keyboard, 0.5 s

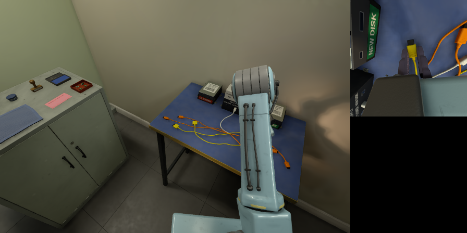R 463 652 534, 45 89 -2, -3 0 -100, 15. Base. Camera 680, 0 71 70, 100 0 0

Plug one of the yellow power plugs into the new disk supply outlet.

> a39 r35 w32 q21 x15
